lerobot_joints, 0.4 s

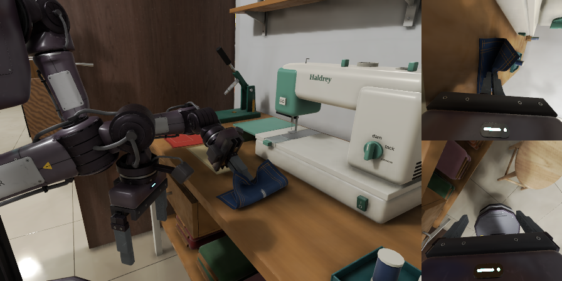R joints 14 -7 -36 93 8 -109 29, 442 27 759, 0 0 -100, 0 -100 0, 110. L joints 13 -2 35 88 -73 -42 95, 594 234 787, 70 -50 -51, 42 -30 86, 3. Torso joints 655. Camera 681 -312 1087, -29 89 -34, 95 30 -1
{"right_j1.pos": 14.1, "right_j2.pos": -7.1, "right_j3.pos": -36.2, "right_j4.pos": 93.3, "right_j5.pos": 8.2, "right_j6.pos": -108.9, "right_j7.pos": 28.9, "right_grip.pos": 100, "left_j1.pos": 12.9, "left_j2.pos": -2.2, "left_j3.pos": 34.6, "left_j4.pos": 87.8, "left_j5.pos": -72.9, "left_j6.pos": -41.7, "left_j7.pos": 94.7, "left_grip.pos": 2, "t1.pos": 654.5}

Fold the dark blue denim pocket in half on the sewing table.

{"right_j1.pos": 14.1, "right_j2.pos": -7.1, "right_j3.pos": -36.2, "right_j4.pos": 93.2, "right_j5.pos": 8.2, "right_j6.pos": -108.8, "right_j7.pos": 28.9, "right_grip.pos": 100, "left_j1.pos": 11.9, "left_j2.pos": -1.1, "left_j3.pos": 33.9, "left_j4.pos": 88.9, "left_j5.pos": -73.5, "left_j6.pos": -40.4, "left_j7.pos": 96.6, "left_grip.pos": 18, "t1.pos": 655.0}
